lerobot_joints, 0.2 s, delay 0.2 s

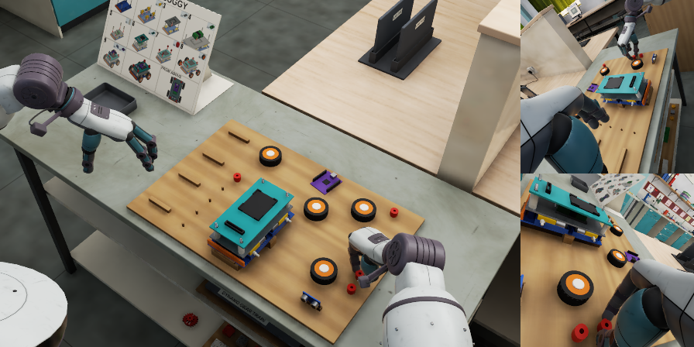R joints 127 59 -84 93 106 -57 -27, 836 -264 802, 3 5 -100, 55 83 6, 4, tips 21 39 153, 24 73 155, 9 54 83. L joints 148 73 -82 121 104 -72 7, 636 259 986, 0 0 -100, -71 70 0, 113, tips 21 9 153, 34 -124 155, 9 -125 155. Torso joints 197. Base. Camera 111 -545 1905, 54 42 -72, 61 -79 0
{"right_j1.pos": 127.4, "right_j2.pos": 58.6, "right_j3.pos": -84.0, "right_j4.pos": 93.1, "right_j5.pos": 105.7, "right_j6.pos": -56.6, "right_j7.pos": -26.6, "right_grip.pos": 4, "right_thumb_x.pos": 21.3, "right_thumb_y.pos": 38.9, "right_thumb_z.pos": 153.0, "right_index_x.pos": 24.0, "right_index_y.pos": 73.0, "right_index_z.pos": 154.7, "right_middle_x.pos": 8.5, "right_middle_y.pos": 54.3, "right_middle_z.pos": 83.4, "left_j1.pos": 148.2, "left_j2.pos": 73.1, "left_j3.pos": -82.1, "left_j4.pos": 121.3, "left_j5.pos": 103.7, "left_j6.pos": -71.7, "left_j7.pos": 6.7, "left_grip.pos": 95, "left_thumb_x.pos": 21.1, "left_thumb_y.pos": 8.8, "left_thumb_z.pos": 153.1, "left_index_x.pos": 33.8, "left_index_y.pos": -124.3, "left_index_z.pos": 155.0, "left_middle_x.pos": 8.7, "left_middle_y.pos": -124.6, "left_middle_z.pos": 154.7, "t1.pos": 197.1, "forward.pos": 0.0, "left.pos": 0.0, "turn_left.pos": 0.0}

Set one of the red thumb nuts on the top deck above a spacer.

{"right_j1.pos": 127.8, "right_j2.pos": 58.6, "right_j3.pos": -83.6, "right_j4.pos": 93.1, "right_j5.pos": 105.8, "right_j6.pos": -57.2, "right_j7.pos": -26.4, "right_grip.pos": 0, "right_thumb_x.pos": 22.5, "right_thumb_y.pos": 49.4, "right_thumb_z.pos": 150.4, "right_index_x.pos": 25.1, "right_index_y.pos": 64.8, "right_index_z.pos": 152.3, "right_middle_x.pos": 8.5, "right_middle_y.pos": 54.3, "right_middle_z.pos": 79.4, "left_j1.pos": 148.3, "left_j2.pos": 73.1, "left_j3.pos": -82.1, "left_j4.pos": 121.3, "left_j5.pos": 103.7, "left_j6.pos": -71.7, "left_j7.pos": 6.7, "left_grip.pos": 95, "left_thumb_x.pos": 21.0, "left_thumb_y.pos": 8.8, "left_thumb_z.pos": 153.1, "left_index_x.pos": 33.8, "left_index_y.pos": -124.3, "left_index_z.pos": 155.0, "left_middle_x.pos": 8.7, "left_middle_y.pos": -125.2, "left_middle_z.pos": 154.6, "t1.pos": 197.0, "forward.pos": 0.0, "left.pos": -0.1, "turn_left.pos": 0.0}
